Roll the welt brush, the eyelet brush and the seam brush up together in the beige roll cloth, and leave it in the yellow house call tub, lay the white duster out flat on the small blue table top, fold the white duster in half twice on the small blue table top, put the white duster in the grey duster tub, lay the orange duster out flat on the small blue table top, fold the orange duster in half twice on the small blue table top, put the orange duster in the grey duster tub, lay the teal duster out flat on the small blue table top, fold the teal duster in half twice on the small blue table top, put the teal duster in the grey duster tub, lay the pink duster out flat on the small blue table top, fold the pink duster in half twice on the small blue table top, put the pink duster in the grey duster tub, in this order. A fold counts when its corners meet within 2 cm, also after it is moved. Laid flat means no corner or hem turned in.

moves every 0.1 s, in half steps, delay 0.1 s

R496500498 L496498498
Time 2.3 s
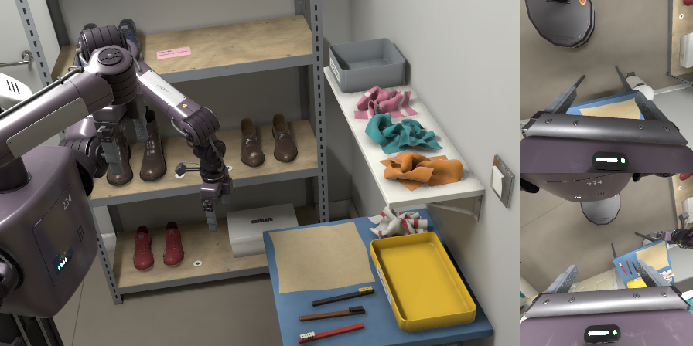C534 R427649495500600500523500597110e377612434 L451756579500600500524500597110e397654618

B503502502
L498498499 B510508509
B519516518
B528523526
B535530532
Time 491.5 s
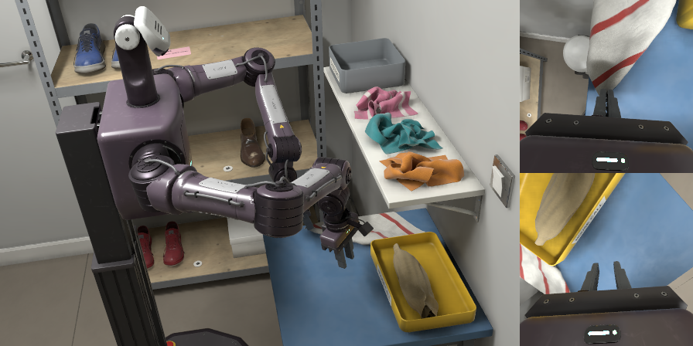C534 R533775545514599502439510422027e493678483 L512793604531595503515498401002e482687665

hold
hold
hold
hold
hold
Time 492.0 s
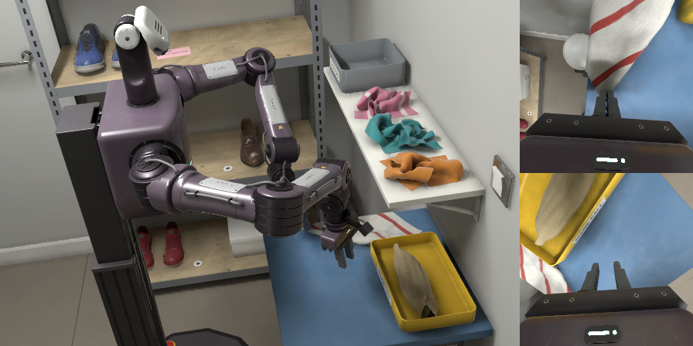C534 R533775545514599502439510422027e493678483 L511793604530595503515498401002e482687664

hold
R498496500500496500503 L498494502
R496496500502492498500 L496490500498500500500
R494496497504486498500 L496484498496502500500
R493494493506478499503 L495478495496502500500
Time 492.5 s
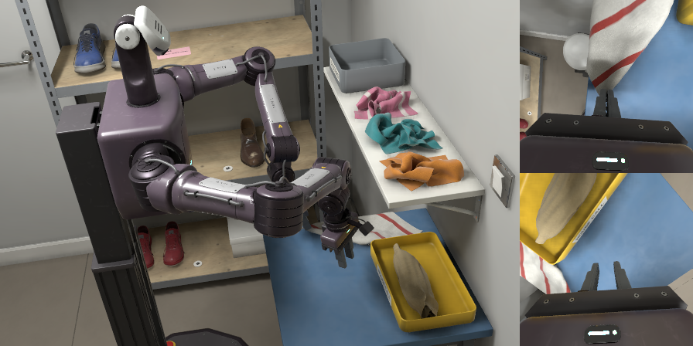C534 R533775545514599504442511419030e492678481 L511792604530595502515498401002e481686666

R493492493508472497500 L493472495494502501500
R491492491508468497500 L493466495494502501500
R489492491510466497500 L493464495492504501500
R489492493510466497500 L495464495492504501500
R489492493508466497500 L493464493492502499500
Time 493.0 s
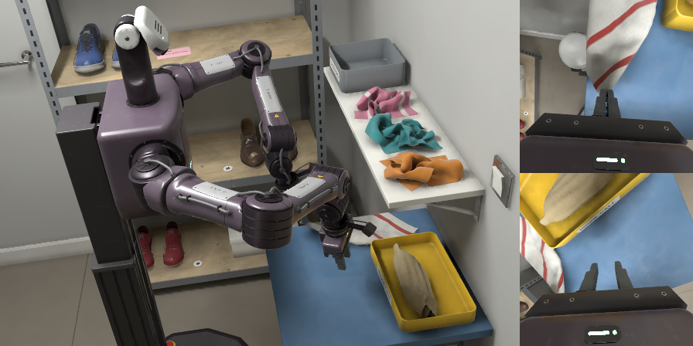C534 R531773543513598516468520407031e485677472 L509784603529595495512492401002e478681671

R489492493508464497500 L493464495492502499500
R489492493508464497500 L493464495492504501500
R489492495508466497503 L493462495492504501500
R489492495508466497500 L493462495492502501500e486480516
R489494495509464495500 L493462493492502501500
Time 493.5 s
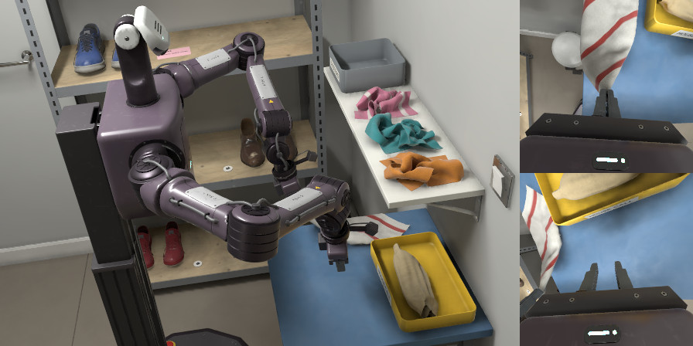C534 R529771541509596528501528404031e480678465 L508774601529595487509484402002e474677676

R489494495509464495500e489496491 L493462493492504501500
R487494494509466495500e491492493 L493462495490504501500
R486494496507466493500 L495460495490502499500
R486496498505466491500 L493460495492502501500
R486498500507468491500 L493460495492502501500
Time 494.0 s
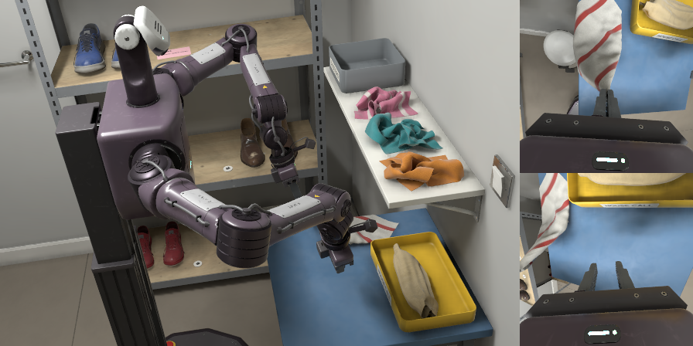C534 R526770539503593537534534412034e476677462 L506763599528594479507476403002e469673682

R486498502507468489500 L495458493490504501500
R487500505508468485500 L495458493490504501500
R487498507510468485503 L495458493490502501500
R485498506512470485500 L493460495490502501500
R485498508512470483500 L495460495490502501500
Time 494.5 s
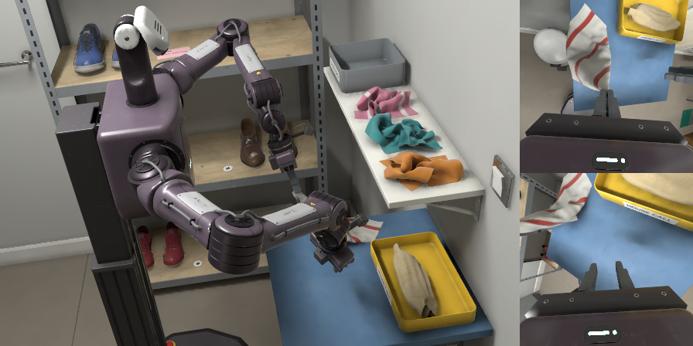C534 R523770540502589545563534430034e472678459 L505752597527592470505468406002e464670687

R487500509512472481500 L495460493490502501500
R487500509512472481500 L495460493490504501500e483486508
R485498508514472484500 L495460495490504501500e481488510
R485498510514472484500 L495458495490502501500
R487498511514472482500 L495460495492502501500
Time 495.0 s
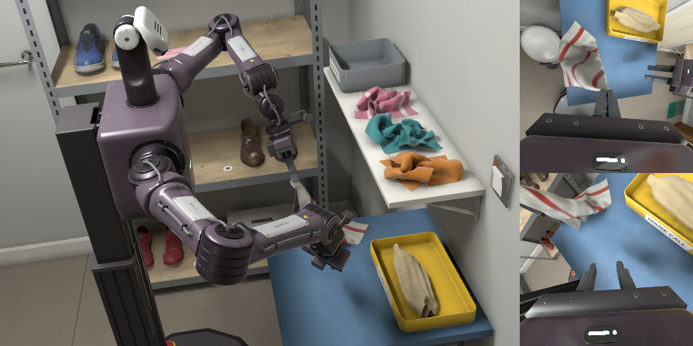C534 R519770542502582557584529455037e467680455 L504741595525589461502459409002e458668690

R487498511514472482500 L493462495492502501500
R485498510514472482500 L495460493490502501500
R485498510514472482500 L495460493490504501500
R485498510514472482500 L495460495490504501500
R485500508514472484503 L495462495490502501500
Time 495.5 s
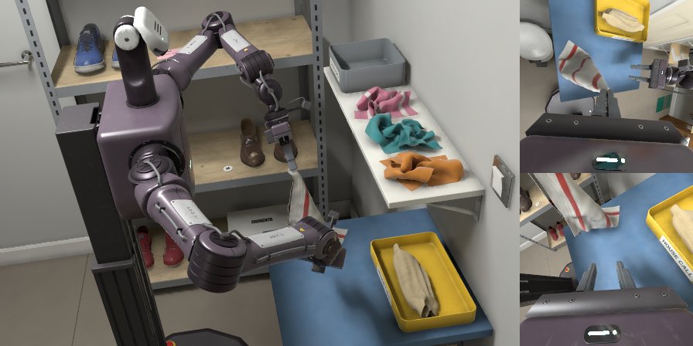C534 R516770545499574568597517483037e464682454 L503730593523585453501451413002e454667693

R485500508514474484500 L495464495492502501500
R485498510512476483500 L496466496492502501500
R487498509510480487500 L496470496492502501500
R489498507509484491500 L496476498494502501500
R491500505507488493500 L496484500
